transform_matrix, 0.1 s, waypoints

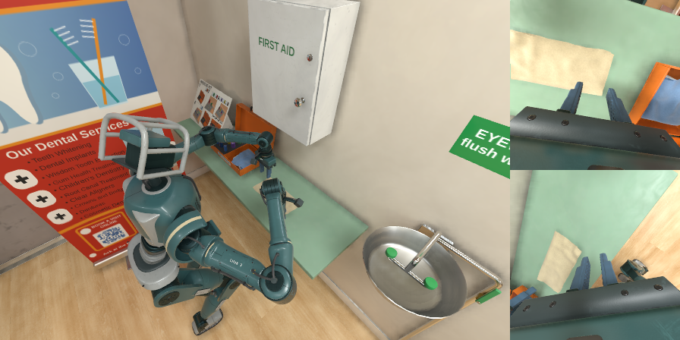R 404 -271 140, 30 1 -95, -68 -70 -22, 20. L 520 0 96, -1 0 -100, -1 100 0, 44. Base. Camera -4 -684 935, 41 60 -69, 81 -59 -4
right matrix: 0.673 -0.675 0.302 0.404 -0.710 -0.704 0.006 -0.271 0.208 -0.219 -0.953 0.140; gripper: 0.020
left matrix: -1.000 -0.009 -0.009 0.520 -0.009 1.000 -0.002 0.000 0.009 -0.002 -1.000 0.096; gripper: 0.044
base: 0.000 0.000 0.000

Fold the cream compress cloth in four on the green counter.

right matrix: 0.673 -0.675 0.302 0.404 -0.710 -0.704 0.007 -0.271 0.208 -0.219 -0.953 0.140
left matrix: -1.000 0.008 -0.002 0.520 0.008 1.000 0.000 -0.001 0.002 0.000 -1.000 0.085
